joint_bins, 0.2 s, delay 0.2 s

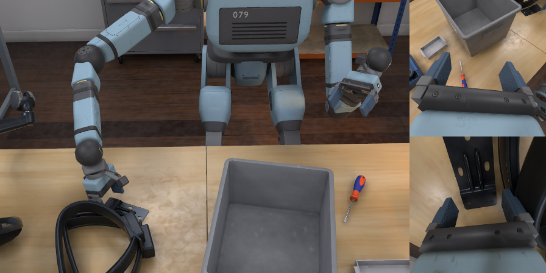R joints 65 48 -72 61 -93 71 -59, 732 -492 38, 13 21 -97, 92 -39 4, 85. L joints 28 2 3 121 39 -92 144, 607 211 282, 68 -58 -44, -72 -66 -23, 94. Torso joints 225. Camera 1706 -193 1089, -77 -1 -64, 1 100 -2

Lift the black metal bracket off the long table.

128 124 128 122 131 132 126 231 128 128 128 128 128 128 128 255 128
